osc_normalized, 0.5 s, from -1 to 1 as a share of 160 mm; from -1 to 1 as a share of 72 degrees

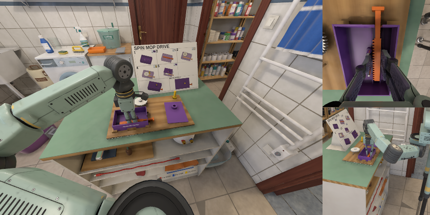R 595 42 38, 0 0 -100, -100 2 0, 23. Camera 237 -18 425, 72 -16 -68, -22 -98 0

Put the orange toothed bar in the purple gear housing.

[0.001, 0.000, 0.169, -0.007, 0.001, 0.007, 0.60]
